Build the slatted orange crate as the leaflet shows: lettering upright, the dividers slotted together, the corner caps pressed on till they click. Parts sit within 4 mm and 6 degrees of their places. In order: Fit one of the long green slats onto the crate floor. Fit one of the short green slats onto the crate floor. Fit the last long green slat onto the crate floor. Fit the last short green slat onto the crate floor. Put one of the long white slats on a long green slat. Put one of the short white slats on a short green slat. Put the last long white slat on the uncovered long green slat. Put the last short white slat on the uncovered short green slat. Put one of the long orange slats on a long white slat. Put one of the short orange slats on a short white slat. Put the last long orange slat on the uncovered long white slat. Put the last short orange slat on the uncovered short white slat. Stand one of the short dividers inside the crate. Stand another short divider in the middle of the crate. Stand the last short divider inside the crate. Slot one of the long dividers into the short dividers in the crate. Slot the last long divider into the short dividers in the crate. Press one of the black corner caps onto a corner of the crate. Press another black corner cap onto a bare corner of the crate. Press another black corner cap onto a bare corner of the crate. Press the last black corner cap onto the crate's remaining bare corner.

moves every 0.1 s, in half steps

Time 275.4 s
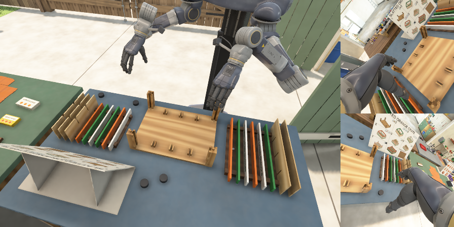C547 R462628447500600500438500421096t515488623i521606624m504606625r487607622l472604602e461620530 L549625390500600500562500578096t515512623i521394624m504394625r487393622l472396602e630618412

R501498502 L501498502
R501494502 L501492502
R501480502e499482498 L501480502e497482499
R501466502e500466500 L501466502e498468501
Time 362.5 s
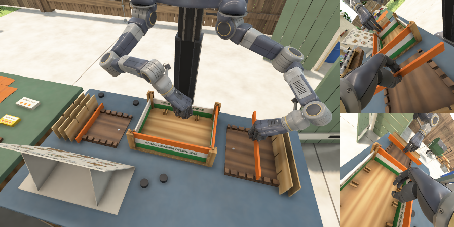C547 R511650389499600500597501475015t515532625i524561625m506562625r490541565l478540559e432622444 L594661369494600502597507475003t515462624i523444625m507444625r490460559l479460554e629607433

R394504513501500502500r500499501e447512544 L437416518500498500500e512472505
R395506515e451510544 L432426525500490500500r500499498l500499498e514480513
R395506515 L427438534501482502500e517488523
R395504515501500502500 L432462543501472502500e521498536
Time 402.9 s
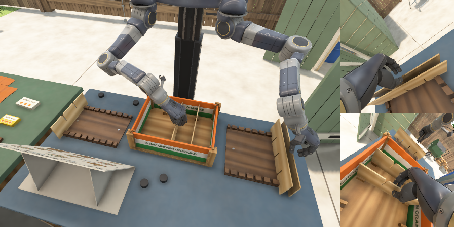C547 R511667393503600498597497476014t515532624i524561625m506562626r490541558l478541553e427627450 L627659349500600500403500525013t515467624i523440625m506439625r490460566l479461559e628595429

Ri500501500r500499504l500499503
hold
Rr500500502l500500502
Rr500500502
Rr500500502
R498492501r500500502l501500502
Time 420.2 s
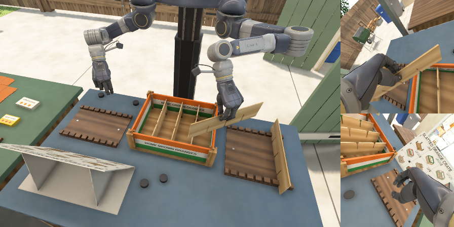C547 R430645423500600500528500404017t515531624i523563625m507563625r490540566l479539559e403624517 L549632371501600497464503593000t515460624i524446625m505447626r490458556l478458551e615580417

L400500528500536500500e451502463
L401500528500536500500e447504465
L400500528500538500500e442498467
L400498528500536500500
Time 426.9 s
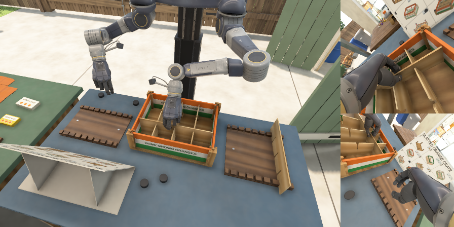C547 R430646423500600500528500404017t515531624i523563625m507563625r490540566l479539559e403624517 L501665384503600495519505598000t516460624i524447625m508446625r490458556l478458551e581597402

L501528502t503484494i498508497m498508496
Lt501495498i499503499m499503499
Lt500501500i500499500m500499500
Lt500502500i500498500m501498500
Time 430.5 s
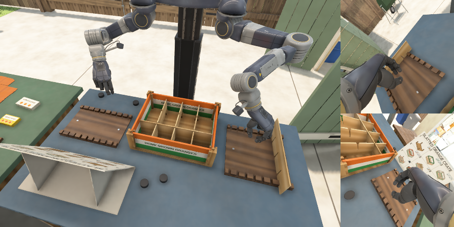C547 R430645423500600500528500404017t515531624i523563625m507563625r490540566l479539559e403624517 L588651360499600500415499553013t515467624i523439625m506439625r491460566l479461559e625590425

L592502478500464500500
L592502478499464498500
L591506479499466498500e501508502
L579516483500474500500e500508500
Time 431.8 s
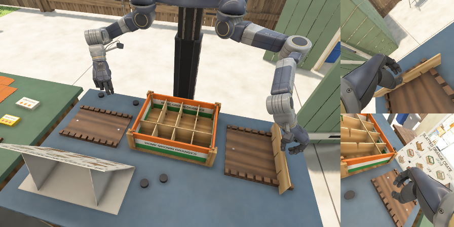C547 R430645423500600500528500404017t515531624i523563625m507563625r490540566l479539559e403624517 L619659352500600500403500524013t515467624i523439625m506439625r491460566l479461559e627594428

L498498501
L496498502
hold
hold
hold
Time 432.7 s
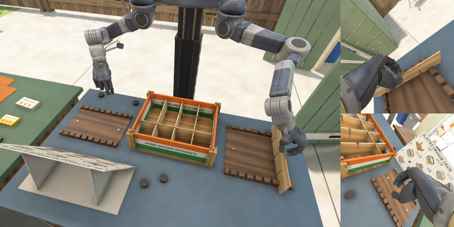C547 R430645423500600500528500404017t515531624i523563625m507563625r490540566l479539559e403624517 L619663352500600500403500524013t515467624i523439625m506439625r491460566l479461559e627596428

L501518502
L499518503
L499518503
L499516503
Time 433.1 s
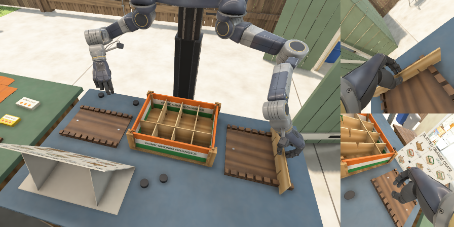C547 R430645423500600500528500404017t515531624i523563625m507563625r490540566l479539559e403624517 L619667352500600500403500524013t515467624i523439625m506439625r491460566l479461559e626599428

hold
L501502502
Lt500497500i500504500m500504500
Lt500496500i500505500
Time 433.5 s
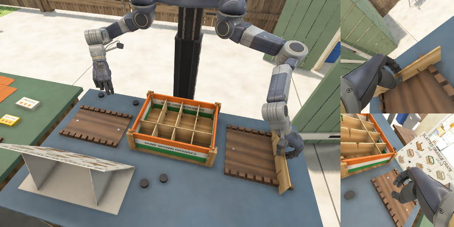C547 R430645423500600500528500404017t515531624i523563625m507563625r490540566l479539559e403624517 L619668352500600500403500524012t515466624i523440625m506440625r491460566l479461559e626600428

L499500503i500505500m500504500
Lt500496500i500505500m500505500
Lt500497500i500505500
Lt500496500i500505500m500505500
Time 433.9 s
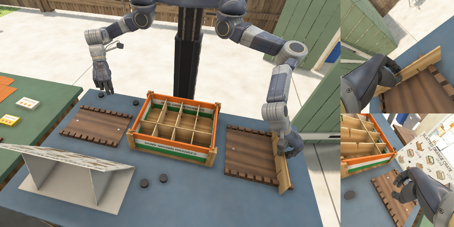C547 R430645423500600500528500404017t515531624i523563625m507563625r490540566l479539559e403624517 L619668352500600500403500524002t515462624i524445626m506445625r491460566l479461559e626600428

Lt500498499i500502499m500501499
Lt501490496i499505498m499504498r499500498l500500499
Lt502482493i498508496m499506496r500500497l500500497
Lt502480492i498509496m499508496
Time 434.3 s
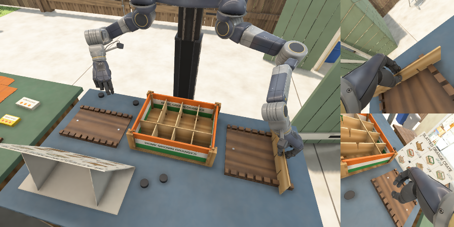C547 R430645423500600500528500404017t515531624i523563625m507563625r490540566l479539559e403624517 L619669352500600500403500524000t515461624i524447626m506446625r490460564l479461558e626600428

Li497510496r500500497l501500497
Lr500500497l501499498
Lm500508496l501499498
Lr500500497l500500498
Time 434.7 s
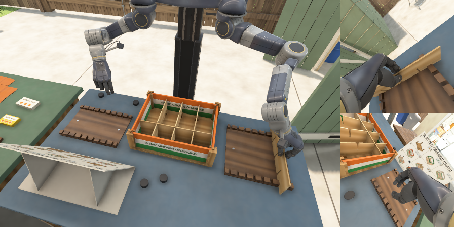C547 R430645423500600500528500404017t515531624i523563625m507563625r490540566l479539559e403624517 L619669352500600500403500524000t515461624i523447626m506446625r490460561l479460555e626600428

hold
Lr500500497l500500498
L501496502
L501484502
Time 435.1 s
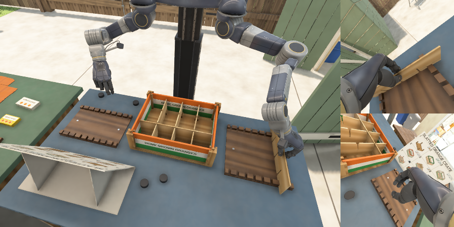C547 R430645423500600500528500404017t515531624i523563625m507563625r490540566l479539559e403624517 L619668352500600500403500524000t515461624i523447626m507447625r491460558l479460553e626600428

L499466503r499499499l500499499e502482499
L499450503e505468502
L500434500
L499418503r500499499l500499499
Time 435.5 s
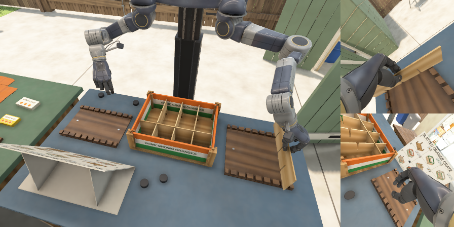C547 R430645423500600500528500404017t515531624i523563625m507563625r490540566l479539559e403624517 L619656352500600500403500524000t515460624i523447625m507446625r490459557l479459552e627594428

L499406503
L496402505500502500500e501446502
L487404509500506500500r500498499
L458426520500516500500
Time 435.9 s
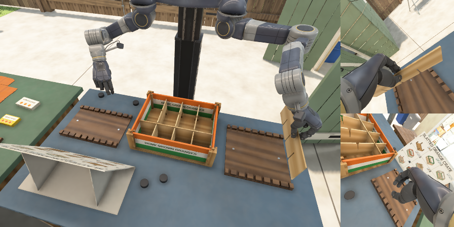C547 R430645423500600500528500404017t515531624i523563625m507563625r490540566l479539559e403624517 L616636353500600500404500527000t515460624i523447625m507446625r490458556l478458551e628583430

L429456533500526500500
L415478541499534498500e506484511
L410494543500536500500e504488507
L409500546500536500500e501496502
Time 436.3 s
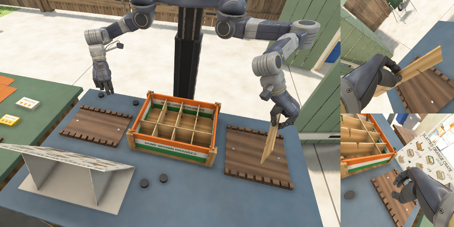C547 R430645423500600500528500404017t515531624i523563625m507563625r490540566l479539559e403624517 L598632362501600499414501551000t515460624i523447625m507446625r490457556l478458551e630580432

L410500543500536500500e498500496
L410498543500536500500e493496490
L407498543500538500500e490498485
L408498544500538500500e482500478
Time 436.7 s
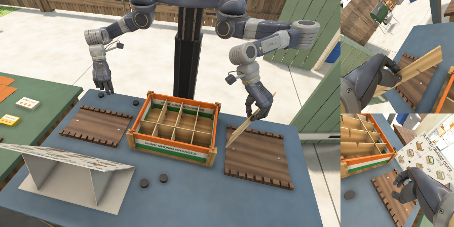C547 R430645423500600500528500404017t515531624i523563625m507563625r490540566l479539559e403624517 L578632371501600498432502573000t515460624i523447625m507446625r490457556l478458551e628579430

L410500543500536500500e480500475
L410500543500536500500e475498470
L410498543500536500500e468500465
L410498543500536500500e464500462
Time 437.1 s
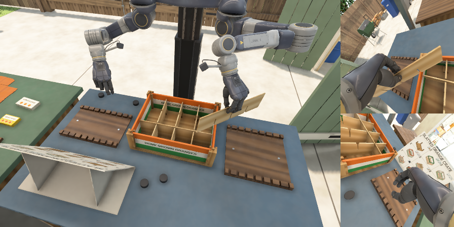C547 R430645423500600500528500404017t515531624i523563625m507563625r490540566l479539559e403624517 L557632381501600498455503589000t515460624i523447625m507446625r490457556l478458551e623579424

L410498543500536500500e459498461
L410498543500536500500e452494460
L410498543500536500500e449498459
L410500543500536500500e444500459
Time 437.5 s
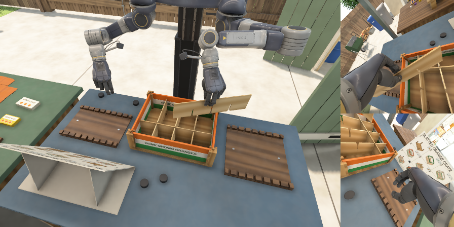C547 R430645423500600500528500404017t515531624i523563625m507563625r490540566l479539559e403624517 L537632391501600497481503598000t515460624i523447625m507446625r490457556l478458551e612578415

L410500543500536500500e438500460
L410498543500538500500e434500465
L411498545498536501500e433498468
L414500543498534501500e429500472
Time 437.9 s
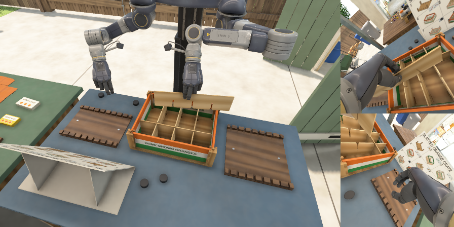C547 R430645423500600500528500404017t515531624i523563625m507563625r490540566l479539559e403624517 L517632400500600496509504600000t515460624i523447625m507446625r490457556l478458551e597577407

L421502540500532500500e436502477
L446512526500524500500
L472520515500514500500
L490516507
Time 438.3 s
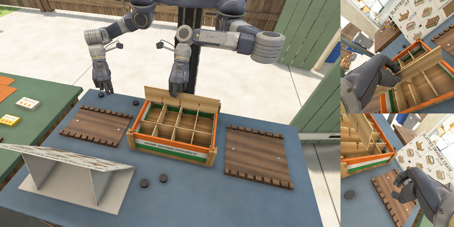C547 R430646423500600500528500404017t515531624i523563625m507563625r490540566l479539559e403624517 L506635405501600496524504597000t515460624i523447625m507446625r490457556l478458551e586579403

hold
hold
hold
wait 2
L505500502
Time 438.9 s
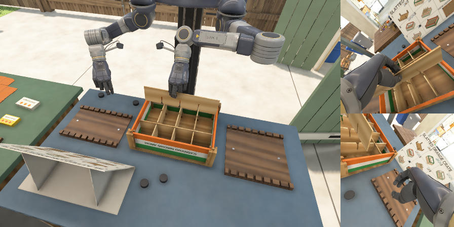C547 R430646423500600500528500404017t515531624i523563625m507563625r490540566l479539559e403624517 L506635405500600496524504597000t515460624i523447625m507446625r490457556l478458551e585579403

hold
hold
hold
L503512501499498503500
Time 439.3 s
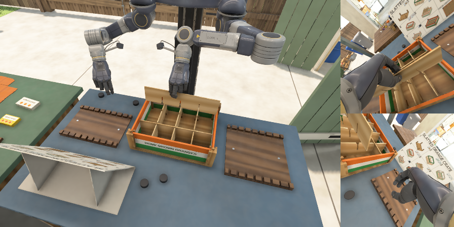C547 R430646423500600500528500404017t515531624i523563625m507563625r490540566l479539559e403624517 L507635405500600496524504597000t515460624i523447625m507446625r490457556l478458551e586580403

L503526501497496504500
L503526501497498504500t503483493m498509495
L501520502
L501514502499500498500
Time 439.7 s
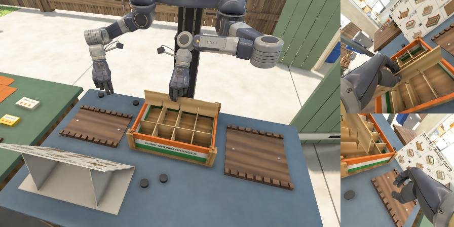C547 R430646423500600500528500404017t515531624i523563625m507563625r490540566l479539559e403624517 L507641405498600495522505597000t515460624i523447626m505447625r490457556l478458551e586583403

L501514502498500496500e486498499
L499516503498500496500m500508496
L499516503498500496500
L501516502
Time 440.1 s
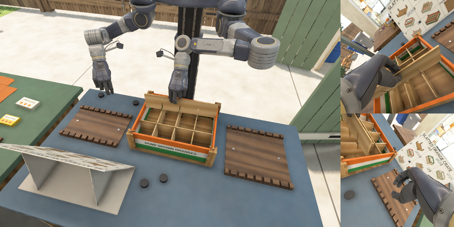C547 R430646423500600500528500404017t515531624i523563625m507563625r490540566l479539559e403624517 L506644405501600494522506597000t515460624i523447626m505447625r490457556l478458551e583584402

L503516501
L503516501
L502516504
L502518504
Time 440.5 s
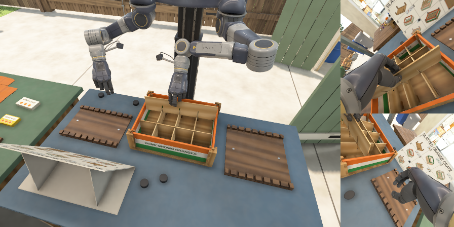C547 R430646423500600500528500404017t515531624i523563625m507563625r490540566l479539559e403624517 L506648405501600494522506597000t515460624i523447626m505447625r490457556l478458551e583586402

L501520502
L503524501e497506499
L503528501
L503526501
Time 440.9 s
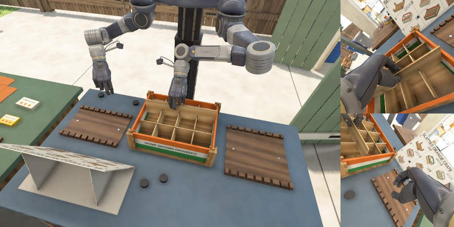C547 R430646423500600500528500404017t515531624i523563625m507563625r490540566l479539559e403624517 L506654405501600494522506597000t515460624i523447626m505446625r490457556l478458551e582588402

L501524502
L501520502t502483494
L502518504
L503510501
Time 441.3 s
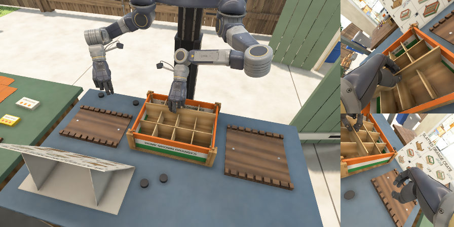C547 R430646423500600500528500404017t515531624i523563625m507563625r490540566l479539559e403624517 L506659405501600494522506597000t515460624i523447626m505446625r490457556l478458551e581592402

L503502501
hold
hold
R514512513500488500500t500491501i500509500m500509500 L501518502t503473487i497515493m500513493
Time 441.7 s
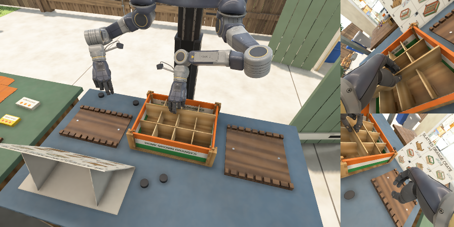C547 R430646423500600500528500404017t515531624i523563625m507563625r490540566l479539559e403624517 L506659405501600494522506597000t515460624i523447626m505446625r490457556l478458551e581592402

R526526523498476501500t500485501i500515500m500515500 L501538502498502501500t505466482i496519491m500516491e496518500
R530532527498472501500t500486500 L502538504t505466481i496519490m500517490e496516500
R531532529500472500500 L502526504t503473487i497515493m500513493e496512500
R531532529500472500500 L501512502t501491497i498505498m500504498
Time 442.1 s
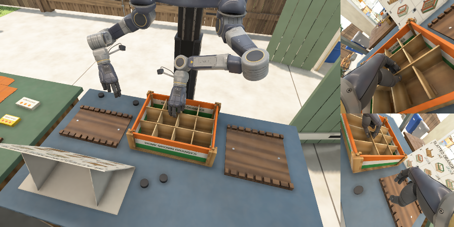C547 R436652428500600499546500411046t515517624i523577625m507577626r490540566l479539559e407628521 L506667405500600493523507597000t515460624i524447625m505447625r490457556l478458551e580595402

R530532527500472500500t500499500 Lt500501500i499499500m500499500
R530534527500472500500 Lt500502500i500498500m499498500
R530534527500474500500 Lt500503500i500497500m499497500
R530532527500474500500 Lt500504500i500496500m499496500
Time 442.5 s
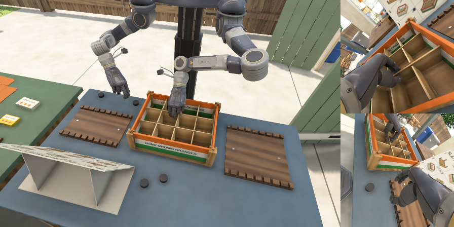C547 R442660434500600499564499423047t515516624i523578625m507578626r490540566l479539559e411632525 L506667405500600493523507597003t515463624i523444626m506444625r490457556l478458551e580596402

R531532529500472500500 L503494501t500507500i500492500m500493500r500502504l500502504
R528532528500472500500 L503464501503500501500i500494500r500501504l500501503
R528532528500472500500 L502430499507500501500t500503500r500502507l501502506e519462501
R528532528500472500500e503500505 L502410490509502500500t500509500i500491500m501490500r500500504e527446504
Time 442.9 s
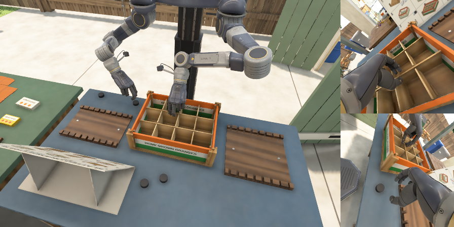C547 R449667440500600499579499438047t515516624i523578625m507578626r490540566l479539559e414634527 L506659405500600496523504597016t515469624i523438626m506438625r490459560l478460555e582591402

R528532526500474500500 L500410475507504501500t500515500i500485500m501485500r500500504l500500503e533444507
R522536520501480502500 L494438442505506502500r500500502l500500502
R516536514501488502500 L489474411503510501500m500492500r500500502l500500502
R508522507500494500500 L489492395500512500500e519502506
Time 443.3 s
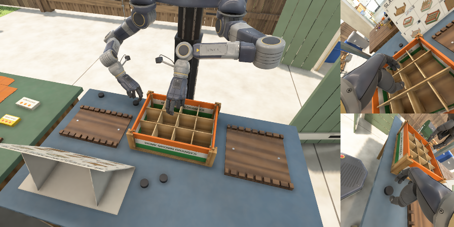C547 R453675444500600499587500451047t515516624i523578625m507578626r490540566l479539559e415635528 L504646393500600500528500596045t515483624i523423626m506423625r490459564l478461558e589584404

L489498395500510500500r500501501e508500502
L489500395498510501500r500501501e500504500
L488500396498512501500e489510497
L488498396498512501500e481512494
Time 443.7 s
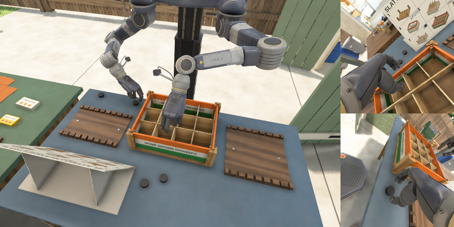C547 R454676444500600499588500452047t515516624i523578625m507578626r490540566l479539559e415635529 L501646369500600500536500593047t515484624i523423626m506422625r490460565l479461559e589585404

L488500396498512501500e476516493
Re497500495 L488500396498510501500e466518491
L488504397498510501500e457520491
L490510404498510501500e450522491
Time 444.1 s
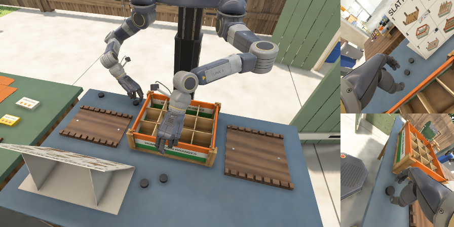C547 R454676444500600499588500452047t515516624i523578625m507578626r490540566l479539559e415635529 L498646346500600500544500590047t515484624i523423626m506422625r490460566l479461559e582588402

L490518417498510501500
L494540446
L498558476
L499566494
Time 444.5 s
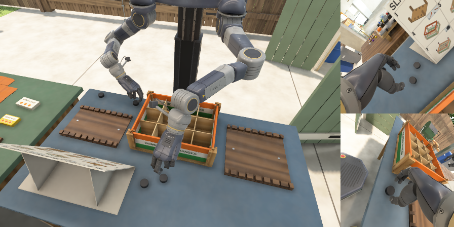C547 R453676444500600499588500452047t515516624i523578625m507578626r490540566l479539559e415635529 L496654333500600500548500588047t515484624i523423626m506422625r490460566l479461559e574595401

L501568502
L502568504e488532504
L502566504e487532505
L499560503500502500500e485530506
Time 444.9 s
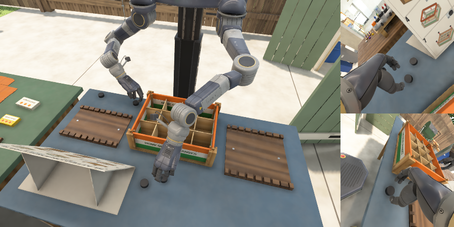C547 R453676444500600499588500452047t515516624i523578625m507578626r490540566l479539559e415635529 L496669333500600500548500588047t515484624i523423626m506422625r490460566l479461559e571602402

L501552502
L501530502
L502508504
hold
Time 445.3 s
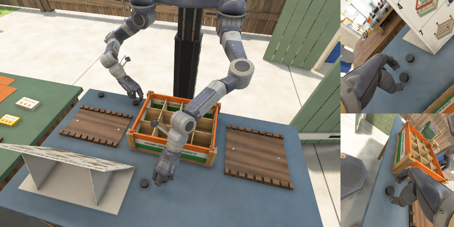C547 R453676444500600499588500452047t515516624i523578625m507578626r490540566l479539559e415635529 L496676333500600500548500587047t515484624i523423626m506422625r490460566l479461559e570606403

hold
hold
hold
R501512502502500499500 L501510502
R501524502 L503522501
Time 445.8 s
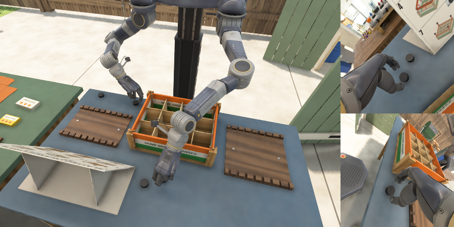C547 R453677444500600500588500452047t515516624i523578625m507578626r490540566l479539559e415635529 L496677333500600500548500588047t515484624i523423626m506422625r490460566l479461559e570606403

R501524502 L503526501500498500500
R501520502 L502524504
R501520502 L502520504
R503518501500500500500 L501518502
